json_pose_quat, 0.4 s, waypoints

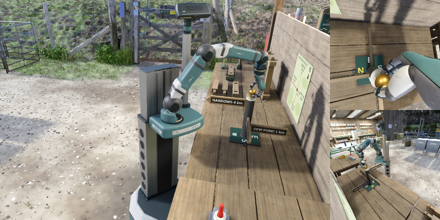R 205 526 343, -60 4 -80, 80 -5 -60, 32, tips 15 23 124, 21 70 125, 4 71 125. Base. Camera 1152 -735 931, -76 47 -44, 53 85 1
{"arm": {"position": [0.205, 0.526, 0.343], "rotation": [0.232, -0.690, -0.651, 0.216], "gripper": 0.032, "thumb": [0.015, 0.023, 0.124], "index": [0.021, 0.070, 0.125], "middle": [0.004, 0.071, 0.125]}, "base": [0.000, 0.000, 0.000]}

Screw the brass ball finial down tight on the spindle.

{"arm": {"position": [0.206, 0.523, 0.343], "rotation": [0.305, -0.910, -0.267, 0.088], "gripper": 0.018, "thumb": [0.018, 0.038, 0.121], "index": [0.020, 0.060, 0.123], "middle": [0.004, 0.066, 0.124]}, "base": [0.000, 0.000, 0.001]}
